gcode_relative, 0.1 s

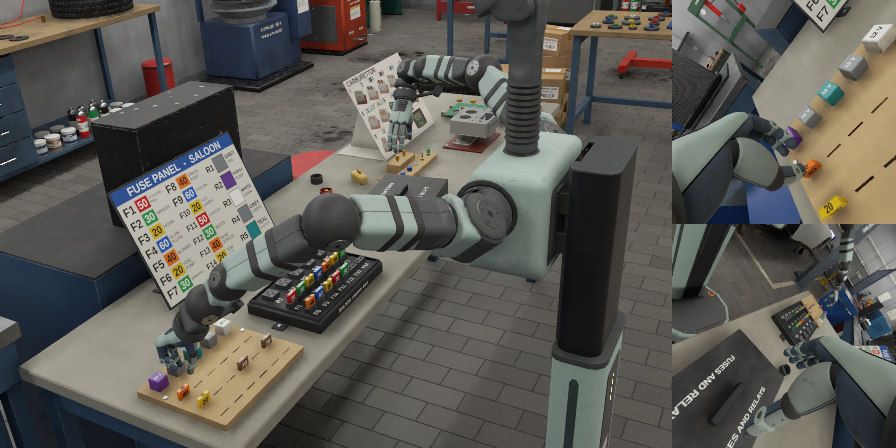R 519 -425 197, 0 0 -100, -14 99 0, 81, tips 13 -10 103, 18 89 104, 3 90 105, -11 90 102. L 532 517 65, 0 0 -100, -100 -1 0, 19, tips 13 -23 104, 20 -55 105, 5 -55 105, -8 -33 55. Base. Camera -356 1321 920, 48 -75 -44, -86 -51 -6

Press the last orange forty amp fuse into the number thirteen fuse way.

T1 G91 G1 X0.3 Y0.3 Z-0.1
T2 G91 G1 X0.7 Y1.7 Z-12.2 A0.0 B0.0 C0.0 S19.8
